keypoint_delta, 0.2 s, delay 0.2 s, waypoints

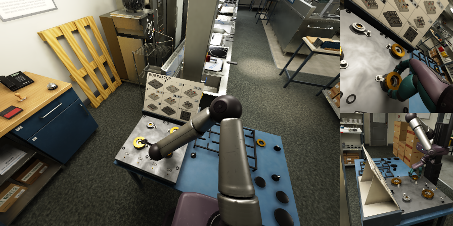R -15 774 369, 0 100 0, 50 0 87, 52, tips 16 12 124, 24 78 125, 7 79 125, -10 42 56, -22 42 51. Base. Camera 885, 0 75 66, 100 0 0

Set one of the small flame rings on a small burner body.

R502501500506500512493500488t502529494i499485498m500486497r500500500l501500500 B500500500
